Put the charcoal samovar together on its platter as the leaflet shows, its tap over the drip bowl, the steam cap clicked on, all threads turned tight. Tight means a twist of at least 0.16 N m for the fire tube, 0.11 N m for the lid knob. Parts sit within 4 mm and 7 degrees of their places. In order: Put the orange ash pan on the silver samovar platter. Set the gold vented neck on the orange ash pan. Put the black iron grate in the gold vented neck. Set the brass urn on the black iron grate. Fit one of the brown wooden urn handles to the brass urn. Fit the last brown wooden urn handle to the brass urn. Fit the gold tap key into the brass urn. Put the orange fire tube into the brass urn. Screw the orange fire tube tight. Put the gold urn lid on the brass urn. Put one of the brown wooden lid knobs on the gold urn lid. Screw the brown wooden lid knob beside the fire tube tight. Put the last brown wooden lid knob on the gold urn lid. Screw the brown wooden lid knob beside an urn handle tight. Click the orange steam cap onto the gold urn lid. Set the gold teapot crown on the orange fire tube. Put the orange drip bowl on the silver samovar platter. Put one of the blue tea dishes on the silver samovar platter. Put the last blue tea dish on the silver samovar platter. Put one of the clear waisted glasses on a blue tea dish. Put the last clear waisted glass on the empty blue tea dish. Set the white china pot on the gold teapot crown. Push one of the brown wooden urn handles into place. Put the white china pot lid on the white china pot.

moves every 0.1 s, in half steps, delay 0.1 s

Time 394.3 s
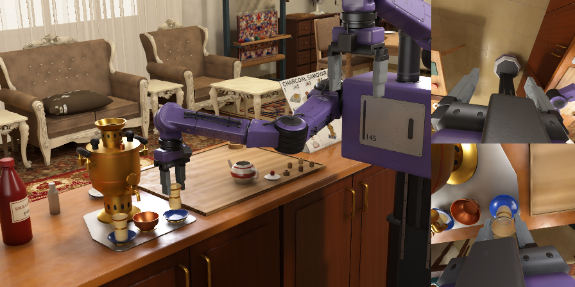C517 R463664673500600500572500570043e546620662 L569569563500600500430500572094e629558602

R500530498
R500524500
R500520500
R502518502
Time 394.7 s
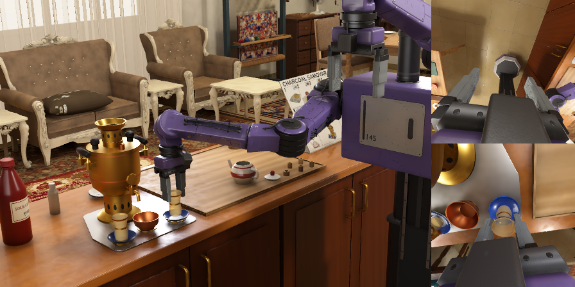C517 R463669672500600500572500570043e546622662 L569569563500600500430500572094e629558602

R502516500
hold
hold
hold
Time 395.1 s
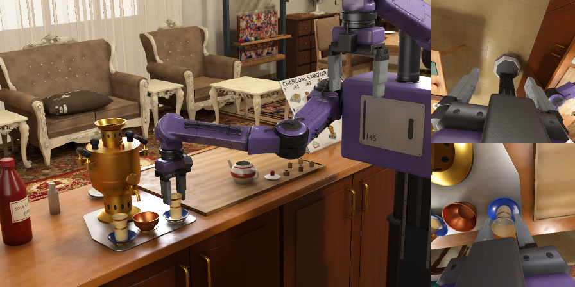C517 R463671672500600500572500570043e546623662 L569569563500600500430500572094e629558602

hold
hold
R500500500500500500511
hold
hold
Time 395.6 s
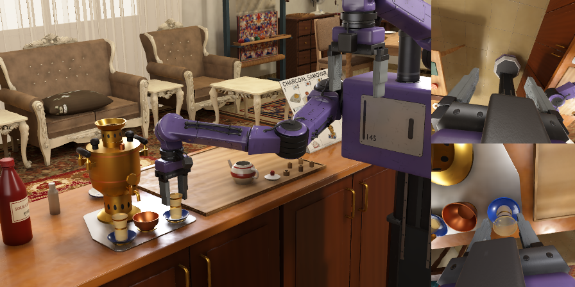C517 R463671672500600500572500570054e546623662 L569569563500600500430500572094e629558602

hold
R500496500
R500478500
R500458502
R500436504
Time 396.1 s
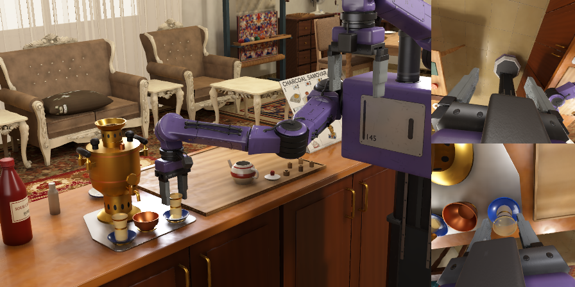C517 R463671672500600500572500570054e546623662 L569569563500600500430500572094e629558602

R503426512500500500540e498460494
R511438533e498472496
R521460561e500492498
R531484594e506506498
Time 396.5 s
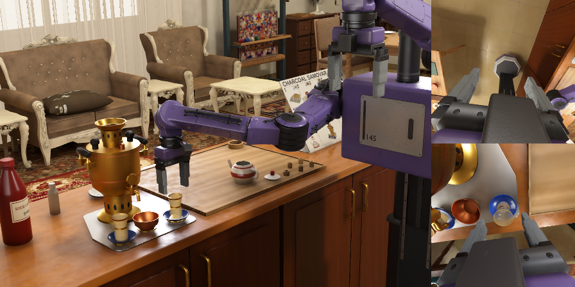C517 R463660674499600500572501570087e546617662 L569569563500600500431500572094e629558602

R539496619e500516502
R547500637e494520506
R553500642e491514509
R561498642e489506509
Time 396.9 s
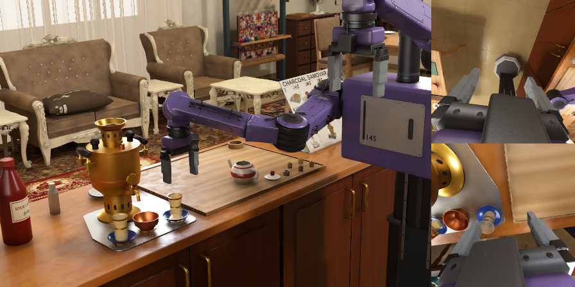C517 R469659690499600499572501570094e546619661 L569569563500600500430500572094e629558602

R569498639e487506509
R580498634e489510509
R592496627e489514511
R601494619502502498500e490502507
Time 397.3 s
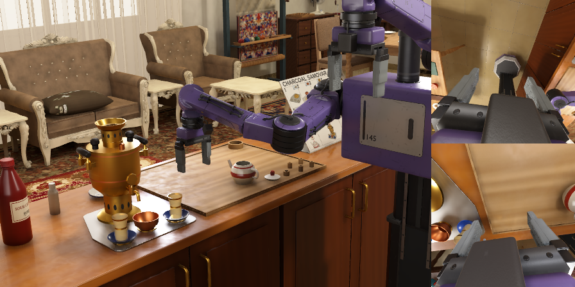C517 R478658711499600499572501570094e545620663 L569569563500600500430500572094e628558602

R611492610e492502507
R618490601e492506507
R624490595
R621490587
